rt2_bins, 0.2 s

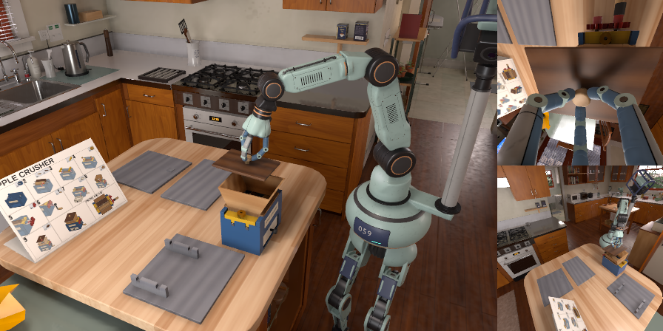R 421 -344 1225, 21 -21 -95, 28 95 -15, 23, tips 0 -17 147, 18 11 146, -17 11 146. Base. Camera 1284 409 1845, -65 -57 -50, -65 76 -1

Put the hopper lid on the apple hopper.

0 135 146 119 128 128 128 240 128 128 128 128 128 128 128 128 128 128 128 128
